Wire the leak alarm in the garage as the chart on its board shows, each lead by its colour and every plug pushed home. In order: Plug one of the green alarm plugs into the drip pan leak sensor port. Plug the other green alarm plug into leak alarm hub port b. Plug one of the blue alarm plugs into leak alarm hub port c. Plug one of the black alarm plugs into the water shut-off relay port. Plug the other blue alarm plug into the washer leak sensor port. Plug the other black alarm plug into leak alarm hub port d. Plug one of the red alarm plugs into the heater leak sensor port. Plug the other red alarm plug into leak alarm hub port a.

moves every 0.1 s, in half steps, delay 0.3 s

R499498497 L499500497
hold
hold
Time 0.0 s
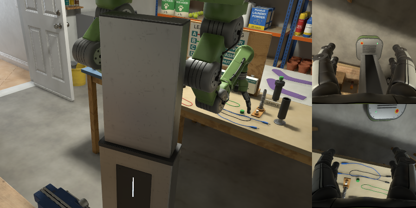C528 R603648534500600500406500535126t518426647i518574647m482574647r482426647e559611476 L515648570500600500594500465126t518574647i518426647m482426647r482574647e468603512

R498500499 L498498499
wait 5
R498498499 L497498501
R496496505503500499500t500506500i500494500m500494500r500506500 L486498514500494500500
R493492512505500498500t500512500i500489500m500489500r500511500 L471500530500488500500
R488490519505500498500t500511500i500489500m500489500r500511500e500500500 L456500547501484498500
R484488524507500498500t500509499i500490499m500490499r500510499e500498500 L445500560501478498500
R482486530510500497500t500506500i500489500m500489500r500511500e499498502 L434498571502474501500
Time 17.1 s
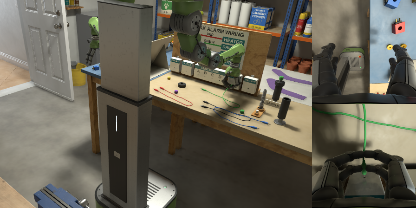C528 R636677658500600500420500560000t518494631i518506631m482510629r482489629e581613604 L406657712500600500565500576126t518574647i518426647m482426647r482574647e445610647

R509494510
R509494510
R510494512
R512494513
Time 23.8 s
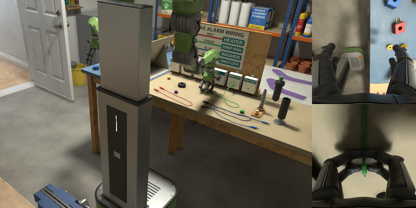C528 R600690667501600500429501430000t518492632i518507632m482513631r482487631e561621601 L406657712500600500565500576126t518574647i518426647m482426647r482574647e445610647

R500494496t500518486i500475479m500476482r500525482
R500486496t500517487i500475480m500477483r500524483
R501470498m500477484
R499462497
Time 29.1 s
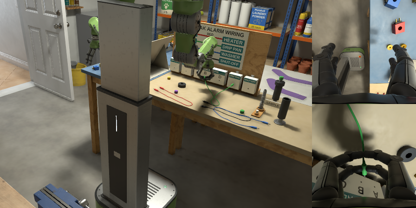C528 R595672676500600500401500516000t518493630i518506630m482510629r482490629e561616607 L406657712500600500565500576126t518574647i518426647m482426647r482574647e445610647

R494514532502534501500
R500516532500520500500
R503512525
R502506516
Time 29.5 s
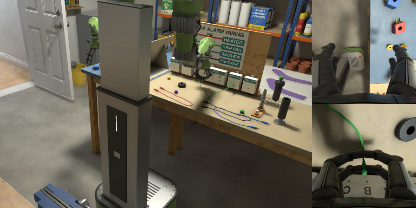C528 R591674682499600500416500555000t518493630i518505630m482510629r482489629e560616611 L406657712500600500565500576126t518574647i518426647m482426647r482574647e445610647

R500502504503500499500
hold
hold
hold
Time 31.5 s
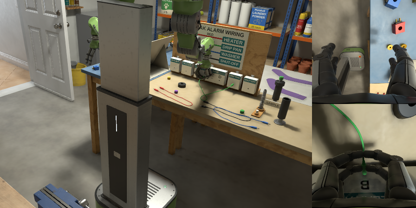C528 R594677692500600499421500561000t518493630i518505630m482510629r482489629e564608621 L406657712500600500565500576126t518574647i518426647m482426647r482574647e445610647

R515494517
hold
hold
R510496508
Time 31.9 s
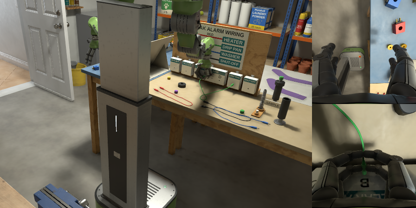C528 R595677693500600499421500561000t518493631i518505631m482510629r482489629e565606623 L406657712500600500565500576126t518574647i518426647m482426647r482574647e445610647

R507496503
R503496499
R501498496
R500498496
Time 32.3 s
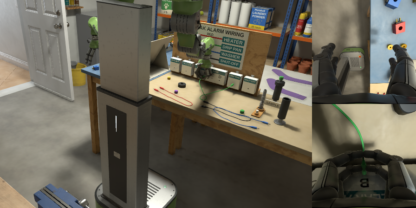C528 R595677693500600500421500561000t519493631i518505631m482510629r482489629e565606623 L405657712500600500565500576126t518574647i518426647m482426647r482574647e445610647

Rt500517487
hold
hold
hold
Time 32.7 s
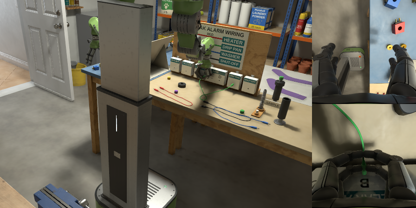C528 R595677693500600500421500561000t518493631i518505631m482510629r482489629e565608622 L406657712500600500565500576126t518574647i518426647m482426647r482574647e445610647

Rt500514489i500479483m500480486r500521486
Rt500503495i500494493m500492494r500509494
R500494496t500492499i500509499m500505500r500496500
R498486493t500489500i500512500m500508501r500493501
R496478488t500489501i500514501m500508501r500492501
R493474467502508501500t500495501i500507501m500505501r500495501
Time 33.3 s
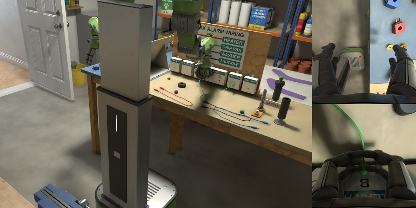C528 R595677693500600500421500561000t518492630i518506630m482511629r482489630e565608622 L406657712500600500565500576126t518574647i518426647m482426647r482574647e445610647

R492472441500516500500
R501472415500526500500
R514472396499534502500t500501500
R530482389497538501500
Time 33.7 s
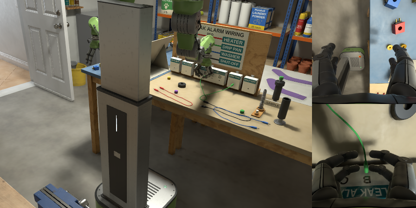C528 R594672688500600501423500564022t518481630i518519630m482518630r482482630e563610618 L406658712500600500565500576126t518574647i518426647m482426647r482574647e445610647

R546490391497538501500
R555498395497538501500m500499500
R560502399497538501500
R564504400497538501500
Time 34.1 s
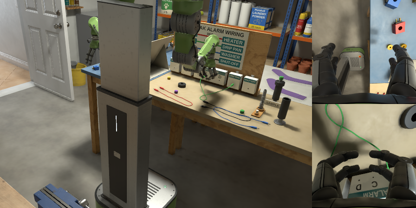C528 R598667667500600501441499581021t518482630i518519630m482519630r482482630e561619602 L406657712500600500565500576126t518574647i518426647m482426647r482574647e445610647

R565504398497538501500
R565504398498538499500
R565504398498538499500
R565502398498538499500
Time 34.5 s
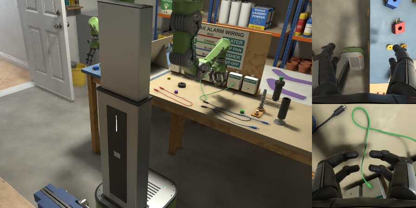C528 R611667646500600501466499594021t518482630i518519630m482518630r482482630e562623590 L406657712500600500565500576126t518574647i518426647m482426647r482574647e445610647

R564502400498536499500
R564504400498536499500
R564504400498538499500
R564502400498538499500
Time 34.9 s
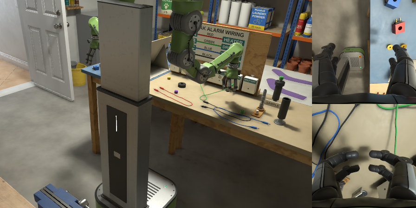C528 R625668624500600501494499600021t518482630i518519630m482518630r482482630e564625581 L406657712500600500565500576126t518574647i518426647m482426647r482574647e445610647

R562502400498538499500
R561502401498538499500
R561504401498536499500
R561508401500534500500
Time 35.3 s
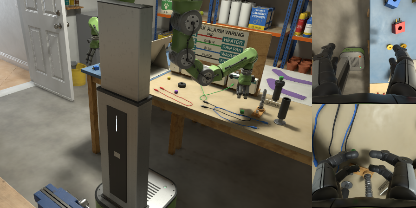C528 R639669603500600501522499598021t518482630i518519630m482518630r482482630e569625575 L406657712500600500565500576126t518574647i518426647m482426647r482574647e445610647

R559516407500532500500
R549530422499524497500
R535538443499514497500
R521536463499508497500
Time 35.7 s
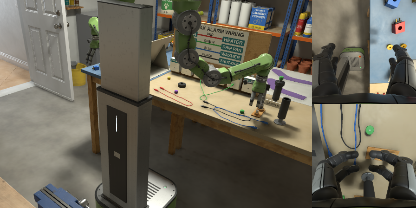C528 R652670582499600501547500588021t518482630i518519630m482518630r482482630e577624570 L406657712500600500565500576126t518574647i518426647m482426647r482574647e445610647

R512528481
R503518493
hold
hold
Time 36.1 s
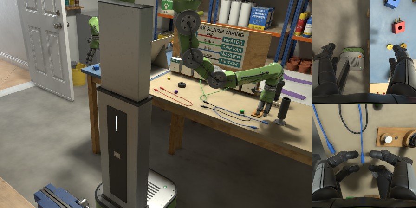C528 R660678571500600500556500583021t518482630i518519630m482518630r482482630e583623566 L406657712500600500565500576126t518574647i518426647m482426647r482574647e445610647

hold
hold
hold
R499498502
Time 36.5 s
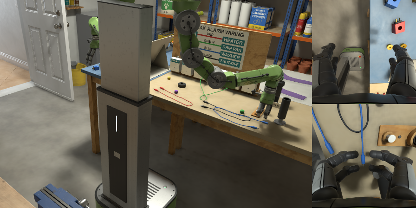C528 R660680570500600500556500583021t518482630i518519630m482518630r482482630e583624565 L406657712500600500565500576126t518574647i518426647m482426647r482574647e445610647

R497498501
hold
hold
hold
R499502497505502498500
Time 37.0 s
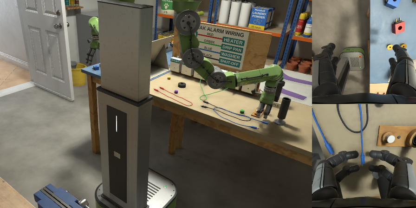C528 R660679571501600500556500583021t518482630i518519630m482518630r482482630e583624565 L406657712500600500565500576126t518574647i518426647m482426647r482574647e445610647

R497506497508506495500
R496512494512510492500
R496518494512510492500
R498530495509508493500
R498538495507506494500
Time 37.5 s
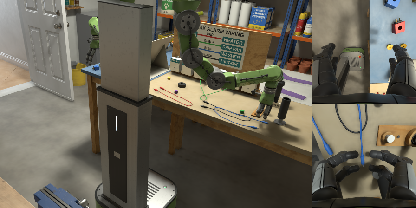C528 R660680570502600503557496582021t518482630i518519630m482518630r482482630e582625565 L406657712500600500565500576126t518574647i518426647m482426647r482574647e445610647

R497534497
R498522499503500499500
R498512499
R499508497
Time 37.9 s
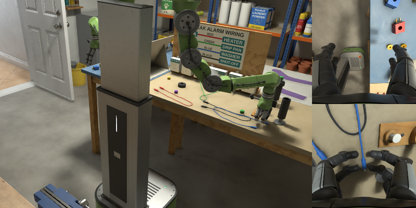C528 R659686570508599510562487577021t518482630i518519630m482518630r482482630e578628563 L406657712500600500565500576126t518574647i518426647m482426647r482574647e445610647

hold
Rr500500501
hold
Rt500499501
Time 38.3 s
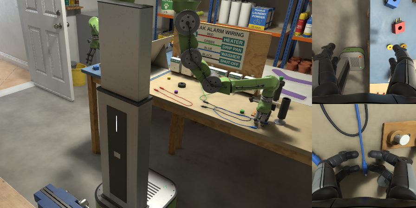C528 R659690570508599511562486577021t518482630i518519630m482518630r482482630e577629563 L406657712500600500565500576126t518574647i518426647m482426647r482574647e445610647

Rt500502501i500498500m500497500r500502501
R498502499501500498500t500504501i500495500m500495500r500504501
hold
Rt500503500i500495500m500495500r500505500
Rt500503500i500495500m500495500r500505500
Ri500495500m500495500r500505500
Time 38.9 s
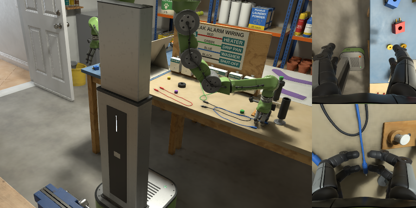C528 R659690570509599511562486577016t518485630i518517630m482515630r482484630e577629563 L406657712500600500565500576126t518574647i518426647m482426647r482574647e445610648

Rt500503500i500495500m500501499r500499500
Rt500504500i500495500m500501499
Rt500504500i500495500
Rt500504500i500495500
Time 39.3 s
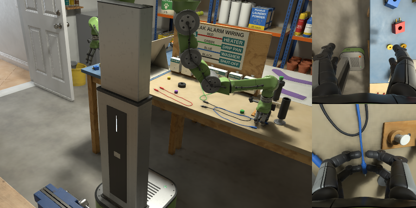C528 R659690570509599511562486577006t518489630i518511630m482512631r482488631e577629563 L406657712500600500565500576126t518574647i518426647m482426647r482574647e445610647

Rt500504500i500495500
Rt500499500i500499499
Rt500506495i500489492m500490494r500510495
Rt500513490i500479484m500480487r500520488
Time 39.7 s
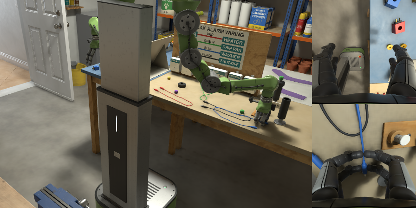C528 R659690570509599511562486577000t518492631i518507631m482513631r482487630e577629563 L406657712500600500565500576126t518574647i518426647m482426647r482574647e445610647

Rt500518487i500474478m500475482r500525482
R500494500497500503500m500476483r500524483
R500484500491502507500
R502470501486500509500i500474479
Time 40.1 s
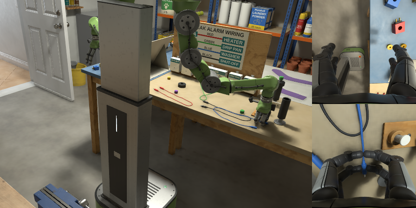C528 R659690570509599511562486577000t518492630i518506631m482511629r482489629e577629563 L406657712500600500565500576126t518574647i518426647m482426647r482574647e445610647

R502464501484500513500
R501474498488500508500
hold
hold
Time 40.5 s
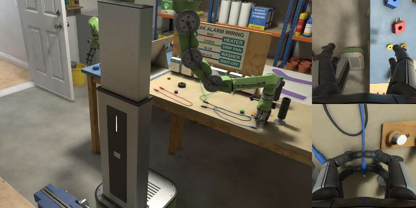C528 R659687570504600505563493578000t518493630i518506631m482510629r482489629e580627564 L406657712500600500565500576126t518574647i518426647m482426647r482574647e445610647

hold
hold
R492474505502496501500
R485446511502488501500
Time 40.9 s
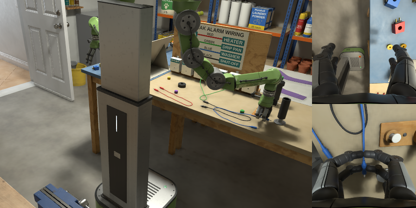C528 R659684570501600500563500578000t518493630i518506631m482510629r482489629e582625565 L406657712500600500565500576126t518574647i518426647m482426647r482574647e445610647

R477420521502482501500
R469404531502478501500
R465406551502472501500
R466420571503470499500
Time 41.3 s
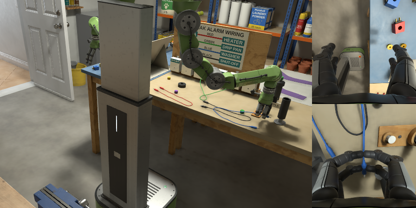C528 R658678571501600501560499580000t518493630i518506631m482510629r482489629e581625565 L406657712500600500565500576126t518574647i518426647m482426647r482574647e445610647

R467446590503468499500
R469466602503468499500
R471480609503470499500
R473484610503470497500
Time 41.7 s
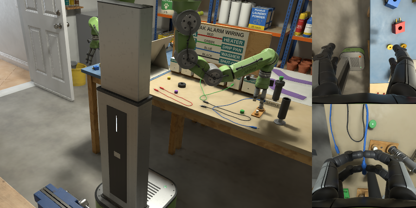C528 R651660582502600502543497590000t518493630i518506631m482510629r482489629e578621569 L406657712500600500565500576126t518574647i518426647m482426647r482574647e445610647

R471488609503470497500
R469488608503468497500
R465492607503466497500
R462498605503462497500
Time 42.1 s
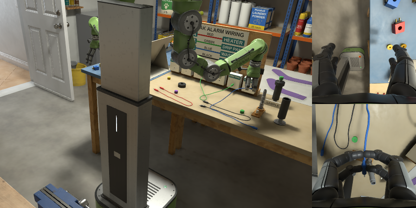C528 R645654605503600504521496598000t518493630i518506631m482510629r482489629e576619577 L406657712500600500565500576126t518574647i518426647m482426647r482574647e445610647

R452506602501454498500
R446510597496446499500
R438518590496440500500
R431526585496436500500
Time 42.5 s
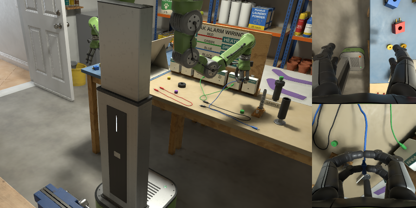C528 R638653629504600506496494600000t518493630i518506631m482510629r482489629e575618586 L406657712500600500565500576126t518574647i518426647m482426647r482574647e445610647

R429530584496436500500
R431534580495440502500
R435540580497450503500
R440548578499460504500m500476483
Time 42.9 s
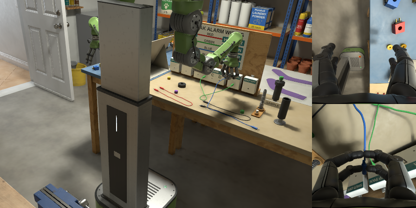C528 R625657649502600503453498588000t518493630i518506631m482510629r482489629e571617595 L406657712500600500565500576126t518574647i518426647m482426647r482574647e445610647

R450548569499474502500
R461546556502488501500i500474479
R473538541503496499500
R482530530
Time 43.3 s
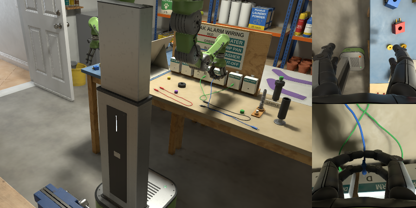C528 R611666667500600499423500564000t518493630i518505631m482510629r482489629e568616605 L406657712500600500565500576126t518574647i518426647m482426647r482574647e445610647

R489520517
R495512509
R497506503502500501500
hold
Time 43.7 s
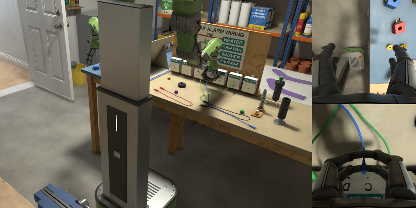C528 R604675678500600498419501559000t518493631i518505631m482510629r482489629e566615611 L406657712500600500565500576126t518574647i518426647m482426647r482574647e445610647

hold
hold
hold
hold
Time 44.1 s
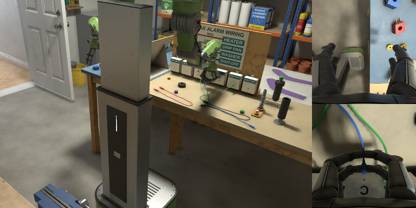C528 R603677680500600499419500559000t518493631i518505631m482510629r482489629e566615612 L406657712500600500565500576126t518574647i518426647m482426647r482574647e445610647

R501496496
hold
R501498496
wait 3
R502498501
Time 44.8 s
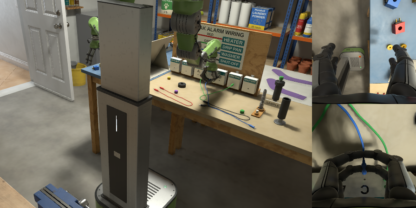C528 R603677679500600499419500559000t518493631i518505631m482510629r482489629e566615612 L406657712500600500565500576126t518574647i518426647m482426647r482574647e445610647

R504498506503502499500
R506500507
R507500505
R507498505
R506496507
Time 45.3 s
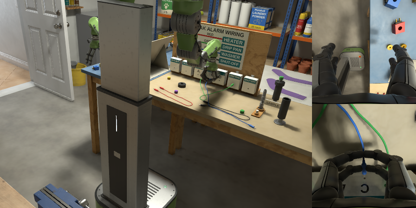C528 R604677681500600500420500560000t518493631i518505631m482510629r482489629e566615612 L406657712500600500565500576126t518574647i518426647m482426647r482574647e445610647

R506496507
R506496507
R508494507
R510494508
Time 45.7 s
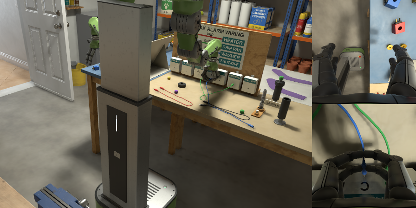C528 R605677682500600500420500560000t518493631i518505631m482510629r482489629e567614614 L406657712500600500565500576126t518574647i518426647m482426647r482574647e445610647

R511494511r500525482
R511494511
R512494513t500518486
R516494515
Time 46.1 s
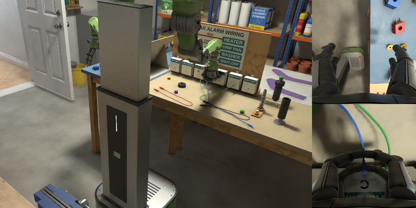C528 R606677684500600500420500560000t518493631i518505631m482510630r482489629e569612616 L406657712500600500565500576126t518574647i518426647m482426647r482574647e445610647

R514494514m500476482
hold
R508496507
R507496503
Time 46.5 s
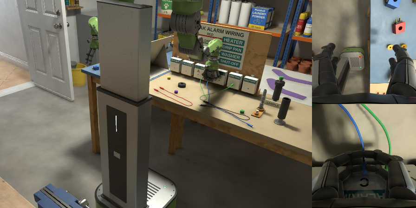C528 R607677685500600500420500560000t518493631i518505631m482510630r482489630e570609618 L406657712500600500565500576126t518574647i518426647m482426647r482574647e445610647

R503496499
R500496496
R498498495
hold
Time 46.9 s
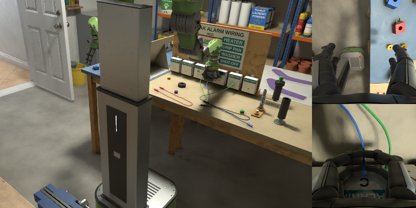C528 R607677685500600500420500560000t518493631i518505631m482510630r482489630e570610618 L406657712500600500565500576126t518574647i518426647m482426647r482574647e445610647

hold
R500498496
Rt500516488i500476481m500477484r500523484
Rt500507494i500488490m500487492r500513492
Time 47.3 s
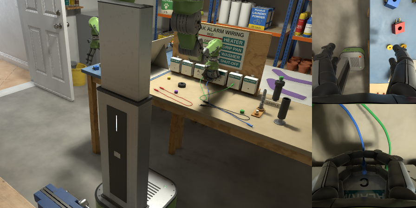C528 R607677685500600500420500560000t518493631i518505631m482510630r482489630e569611617 L406657712500600500565500576126t518574647i518426647m482426647r482574647e445610647

Rt500494499i500505498m500501499r500499499
R500496496t500489500i500512500m500508501r500493501
R498492495t500489500i500513500m500509501r500492501
R498484493t500494501i500510501m500508501r500493501
R492468486i500504500m500503500r500497500
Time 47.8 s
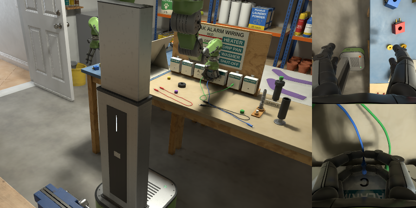C528 R607676685500600500420500560001t518490630i518507629m482511630r482488630e569611617 L406657712500600500565500576126t518574647i518426647m482426647r482574647e445610647

R481446471m500499500
R470436456m500499500r500501500
R461442444m500499500
R458456443497500501500
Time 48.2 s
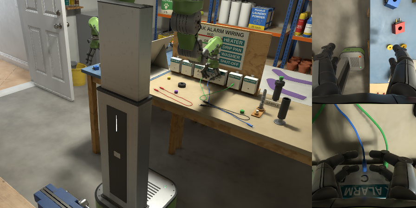C528 R605671683500600501420500560021t518482631i518519630m482519631r482481631e568612615 L406657712500600500565500576126t518574647i518426647m482426647r482574647e445610647

R464474450
R477488465
R489496483
R498498495
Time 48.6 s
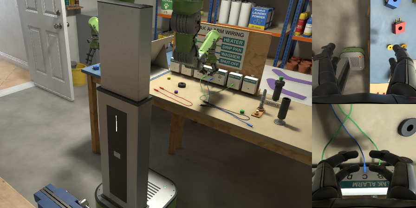C528 R597660672501600501420500560021t518482631i518519630m482518631r482482631e562616606 L406657712500600500565500576126t518574647i518426647m482426647r482574647e445610647

hold
hold
hold
R501500492500496500500
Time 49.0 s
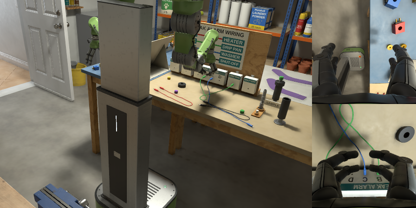C528 R595659669500600500420500560021t518482631i518519630m482518631r482482631e560617603 L406657712500600500565500576126t518574647i518426647m482426647r482574647e445610647

R503506486500490500500
R506510479500482500500
R507514471500472500500
R508518462500464500500e497522475 Le500498500
